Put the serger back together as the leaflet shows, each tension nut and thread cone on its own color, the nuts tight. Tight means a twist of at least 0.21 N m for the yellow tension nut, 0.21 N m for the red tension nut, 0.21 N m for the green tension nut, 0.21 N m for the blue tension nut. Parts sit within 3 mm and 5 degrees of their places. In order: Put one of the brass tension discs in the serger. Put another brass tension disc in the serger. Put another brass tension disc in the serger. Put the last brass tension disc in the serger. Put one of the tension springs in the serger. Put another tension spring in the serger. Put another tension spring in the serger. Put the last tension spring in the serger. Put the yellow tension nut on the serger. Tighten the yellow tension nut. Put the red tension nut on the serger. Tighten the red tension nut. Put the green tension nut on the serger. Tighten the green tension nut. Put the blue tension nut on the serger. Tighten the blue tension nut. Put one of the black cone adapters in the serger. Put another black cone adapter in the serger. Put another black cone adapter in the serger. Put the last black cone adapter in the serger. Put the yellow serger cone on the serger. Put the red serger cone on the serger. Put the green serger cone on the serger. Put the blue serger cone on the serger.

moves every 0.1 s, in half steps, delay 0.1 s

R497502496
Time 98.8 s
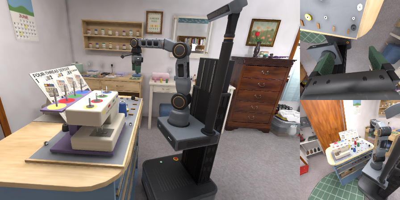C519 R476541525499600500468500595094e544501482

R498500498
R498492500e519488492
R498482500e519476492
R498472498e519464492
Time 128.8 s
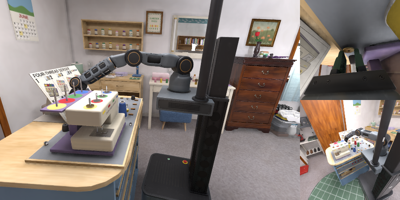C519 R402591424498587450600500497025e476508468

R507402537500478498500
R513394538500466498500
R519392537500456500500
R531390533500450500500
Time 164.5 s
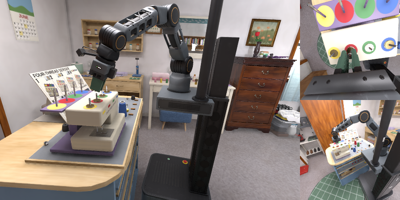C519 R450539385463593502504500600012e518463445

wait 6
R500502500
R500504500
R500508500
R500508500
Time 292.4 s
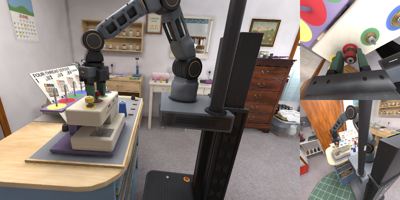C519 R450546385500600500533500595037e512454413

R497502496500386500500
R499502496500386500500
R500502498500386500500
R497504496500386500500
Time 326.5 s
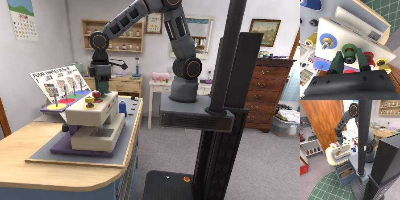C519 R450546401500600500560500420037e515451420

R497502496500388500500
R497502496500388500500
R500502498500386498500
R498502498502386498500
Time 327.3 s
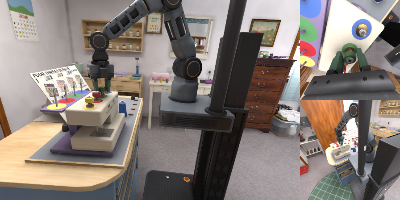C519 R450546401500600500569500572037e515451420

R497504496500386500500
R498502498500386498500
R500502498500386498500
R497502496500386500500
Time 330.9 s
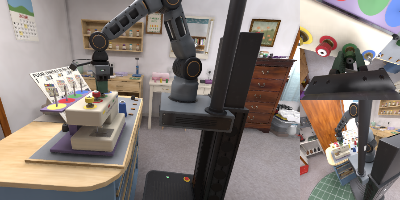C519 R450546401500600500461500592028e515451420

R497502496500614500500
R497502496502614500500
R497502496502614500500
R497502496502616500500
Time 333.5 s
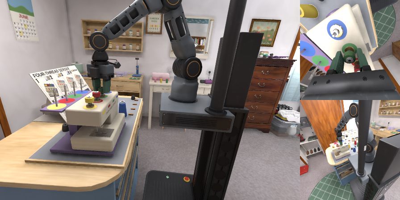C519 R450546401500600500599500488037e515451420

R498502498500386498500
R498502498500386498500
R497502496500386500500
R499502496500386500500
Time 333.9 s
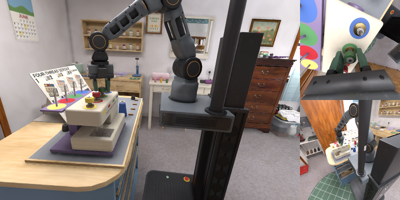C519 R450546401500600500582500557037e515451420

R499502496500386500500
R498504498500386500500
R498502498500386500500
R498502498500386498500
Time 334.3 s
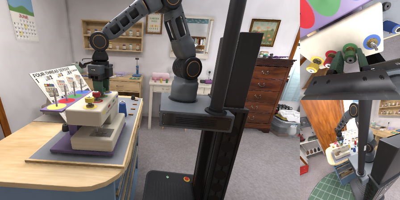C519 R450546400500600500514500599037e515451420

R497502496500386498500
R497504496500386500500
R499504496500386500500
R500502498500388500500
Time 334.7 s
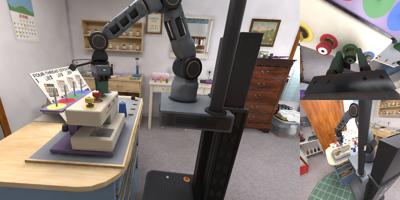C519 R450546401500600500429500570037e515451420

R498502498500386500500
R497502496500386500500
R497502496500386500500
R497502496500386500500
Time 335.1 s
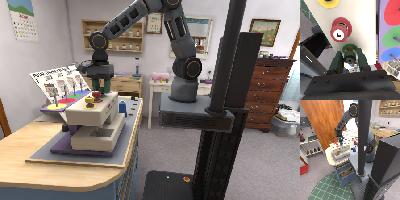C519 R450546400500600500400500495037e515451420

R498502498500386500500
R500504498500386500500
R499504496500386500500
R497502496500388500500
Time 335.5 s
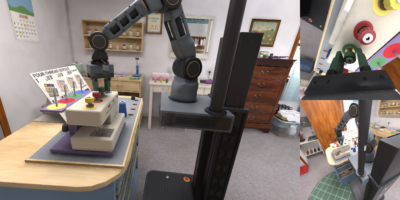C519 R450546401500600500429500430037e515451420

R497502496500386500500
R498502498500394500479
R500502498500428500500
R498502498500474500500
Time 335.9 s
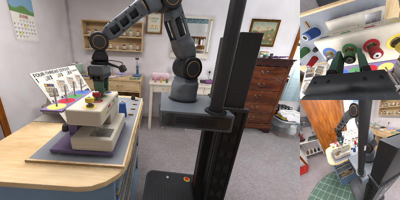C519 R450546400500600500502500400037e515451420

R497504496500536500500
R497504496500584500500
R497504496500610500500
R497504496500614500500
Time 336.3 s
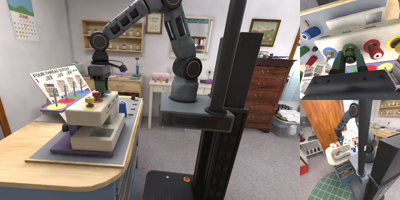C519 R450546401500600500476500403029e515451420

R497504496500614500500
R497504496500614500500
R497504496500614500500
R497504496500614500500
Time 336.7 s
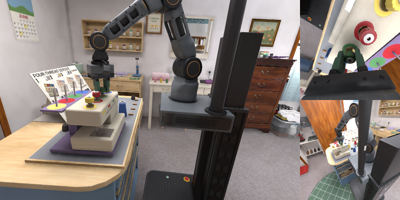C519 R450546401500600500412500453029e515451420

R497504496500614500500
R497504496500616500500
R497504496500614500500
R499504496500614500500
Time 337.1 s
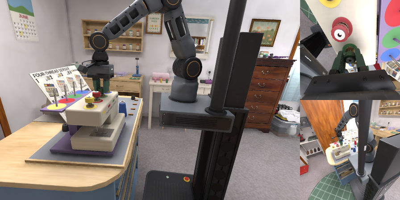C519 R450546401500600500406500534029e515451420

R499504496500614500500
R499504496500614500500
R499504496500614500500
R499504496500614500500
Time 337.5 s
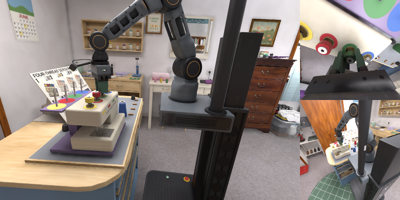C519 R450546401500600500461500592029e515451420

R499504496500614500500
R499504496502614500500
R499504496502614500500
R499504496500614500500
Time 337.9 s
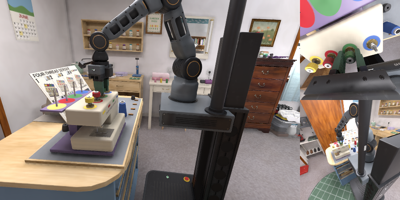C519 R450546401500600500532500595029e515451420

R499504496500614500500
R499504496500614500500
R499504496500614500500
R499504496500614500500
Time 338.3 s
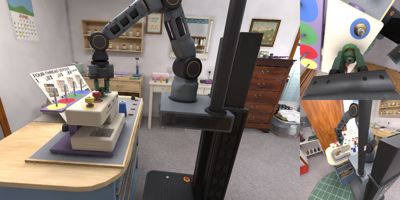C519 R450546401500600500591500541029e515451420

R499504496500614500500
R497504496500614500500
R497504496500614500500
R497504496500608500510
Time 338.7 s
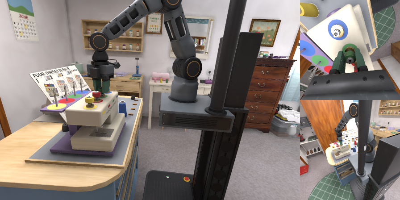C519 R450546401500600500587500451029e515451420

R499504496500572500508
R499504496500534500500
hold
R497502496
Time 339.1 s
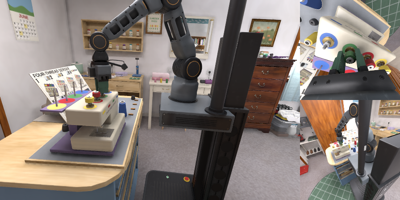C519 R450546401500600500558500419034e515451420

hold
hold
hold
hold
R497502496502454500500
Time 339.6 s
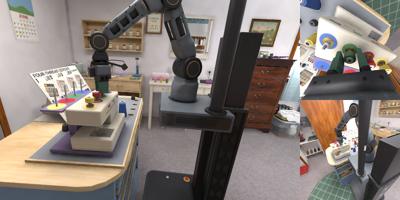C519 R450546401500600500557500418037e515451420

R497502496502408500500
R499504496500388498500
R500504498500388498500
R498502498500388500500
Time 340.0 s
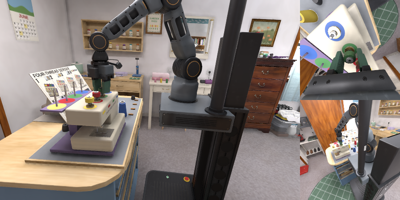C519 R450546401500600500597500478037e515451420

R497502496500388500500
R497502496500386498500
R497502496500386498500
R498502498500386500500
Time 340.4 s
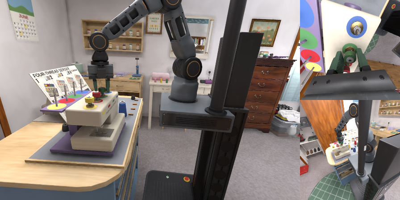C519 R450546400500600500588500548037e515451420

R500504498500386500500
R499504496500386500500
R497502496500386498500
R497502496500386498500
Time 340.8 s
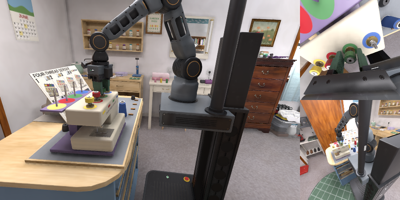C519 R450546400500600500525500597037e515451420

R498502498500386500500
R498504498500386500500
R500502498500386500500
R497502496500386500500
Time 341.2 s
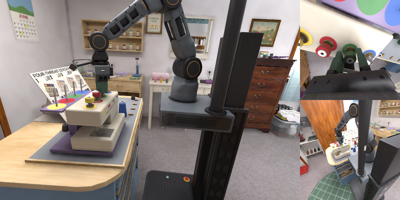C519 R450546401500600500436500577037e515451420

R497502496500386500500
R497504496500386500500
R499504496500386500500
R500502498500386500500
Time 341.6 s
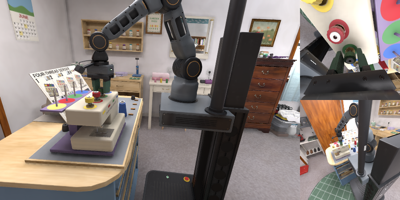C519 R450546400500600500400500505037e515451420

R498502498502386500500
R498502498502386500500
R497502496500386500500
R499502496500388498500
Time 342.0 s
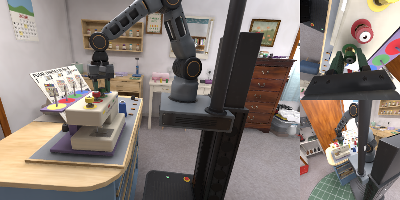C519 R450546401500600500422500437037e515451420

R499502496500388498500
R497504496500386500500
R497504496500392500479
R498502498500426500500
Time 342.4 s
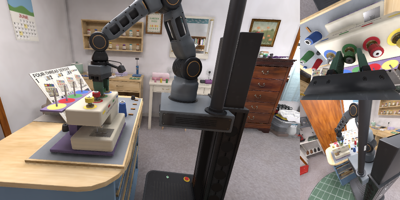C519 R450546400500600500501500400037e515451420

R498502498500474500500
R498502498500536500500
R499502496500584500500
R499502496500610500500
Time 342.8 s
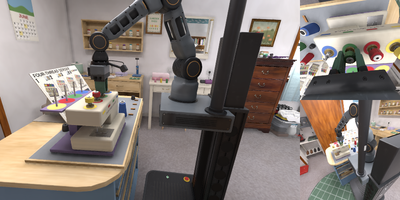C519 R450546401500600500485500401027e515451420

R499502496500614500500
R497502496500614500500
R497502496500616500500
R497502496500614500500
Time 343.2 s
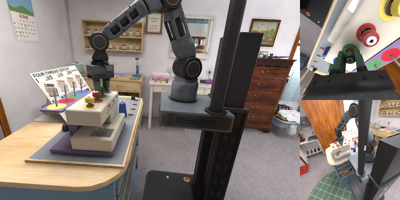C519 R450546401500600500423500436027e515451420

R497502496500614500500
R497502496500614500500
R497502496500614500500
R497502496500614500500
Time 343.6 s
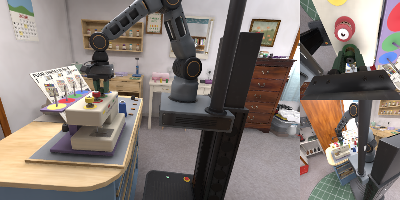C519 R450546401500600500403500523027e515451420

R497502496500616500500
R499502496500614500500
R499502496500614500500
R499502496500614500500
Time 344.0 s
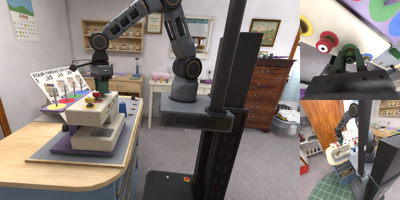C519 R450546401500600500451500587027e515451420

R499502496500614500500
R499502496500614500500
R499502496500614500500
R499502496500614500500
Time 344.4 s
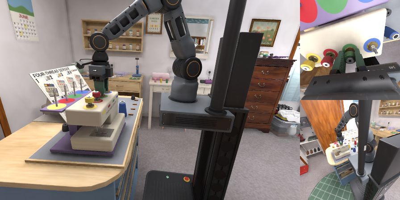C519 R450546401500600500522500598027e515451420

R499502496500614500500
R499502496500614500500
R499502496500616500500
R497502496500614500500
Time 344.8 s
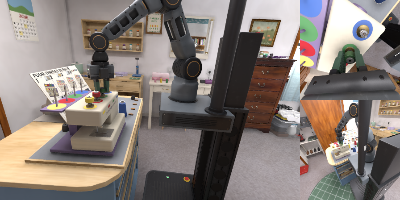C519 R450546401500600500587500550027e515451420

R497502496500614500500
R497502496500614500500
R497502494500614500500
R497502494500614500500
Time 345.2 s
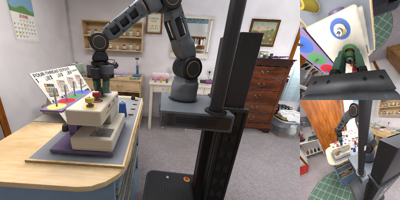C519 R450546401500600500592500460027e515451420

R497502494502608500510
R497502494502572500500
R497502496500534500500
R497502496500512500500
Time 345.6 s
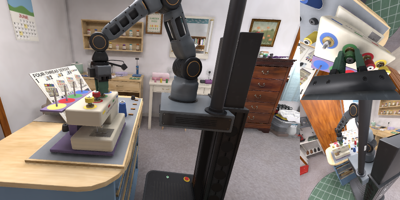C519 R450546401500600500559500419027e515451420

hold
hold
hold
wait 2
R499502496500454500500
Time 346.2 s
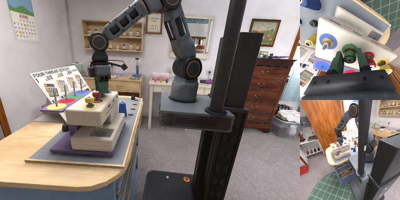C519 R450546401500600500557500418037e515451420

R499502496500408500500
R497504496500386500500
R498504498500386500500
R498502498500386500500
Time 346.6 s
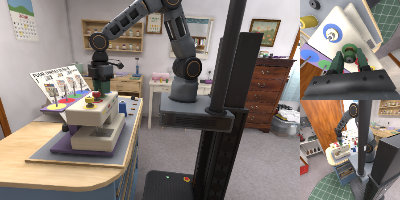C519 R450546400500600500591500458037e515451420

R499502496500386500500
R499502496500386498500
R497502496500386498500
R498502498500386500500
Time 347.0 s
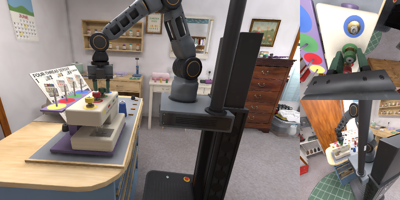C519 R450546400500600500588500548037e515451420

R498504498500386500500
R497504496500386500500
R497502496500386500500
R500502498500386500500
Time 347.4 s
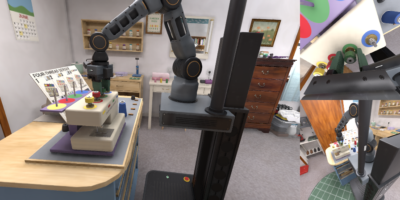C519 R450546400500600500534500594037e515451420

R500502498502386500500
R497502496502386500500
R497502496500386500500
R497504496500386498500
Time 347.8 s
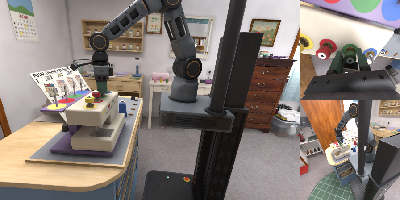C519 R450546400500600500444500583037e515451420

R498502498500386498500
R497502496500386500500
R499502496500386500500
R500504498500386500500
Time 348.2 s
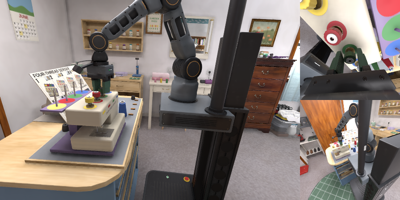C519 R450546400500600500403500525037e515451420

R498504498500386500500
R498502498500388500500
R499502496500386500500
R499502496500386500500
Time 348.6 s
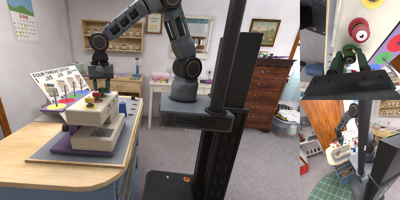C519 R450546401500600500422500438037e515451420

R497502496500386500500
R497502496500386500500
R498502498500392500479
R498504498500426500500
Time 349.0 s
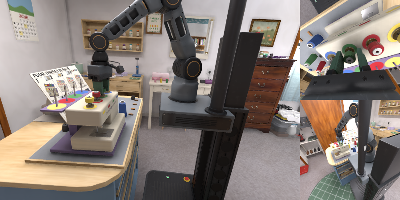C519 R450546400500600500493500400037e515451420

R498502498500466500500
R499502496502490500500
hold
hold
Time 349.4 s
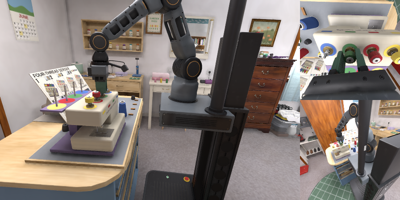C519 R450546401500600500518500402029e515451420

hold
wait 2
R499502496500548498500
R499502496500594500500
R499502496500614500500
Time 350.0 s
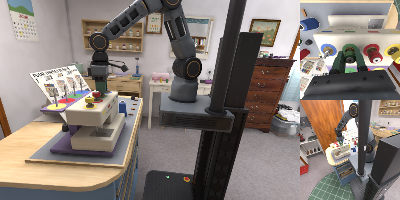C519 R450546401500600500506500400029e515451420

R499502496500616500500
R499502496500616500500
R499502494500616500500
R499504494500616500500
